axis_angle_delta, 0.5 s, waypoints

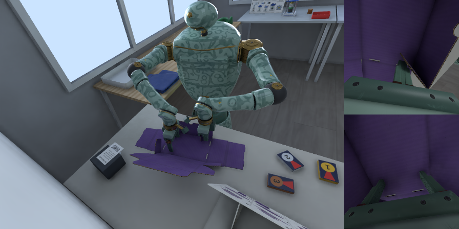R 558 -62 795, 0 0 -100, 100 3 0, 90. L 511 98 821, 0 1 -100, -100 -2 0, 0. Base. Camera 1076 256 1508, -66 -38 -65, -37 91 -15

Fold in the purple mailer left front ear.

right position: -0.1 0.0 -1.1; rotation: 0.18 0.87 0.45 0.2; gripper: 9.0
left position: -1.0 -1.2 -0.4; rotation: -0.97 -0.23 0.11 0.2; gripper: 0.0
base: 0.0 0.0 0.0
